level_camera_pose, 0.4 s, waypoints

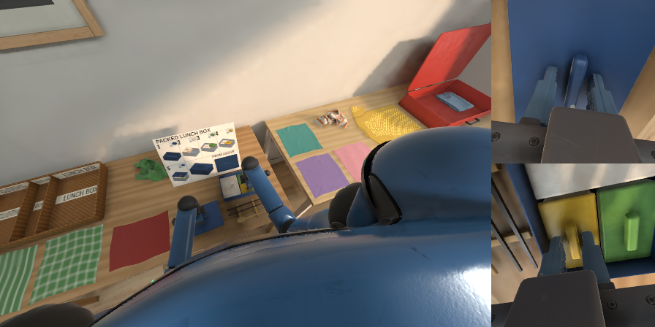R 19 835 368, 0 100 0, -27 0 96, 22. L -234 876 202, 0 100 -1, 37 -1 -93, 37. Base. Camera 1661, 0 85 52, 100 0 0
R505709342500600500473500596022 L441719300500600499537499407037 B500500500

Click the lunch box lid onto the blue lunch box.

R510699344500600500473500596022 L441719300500600499537499407000
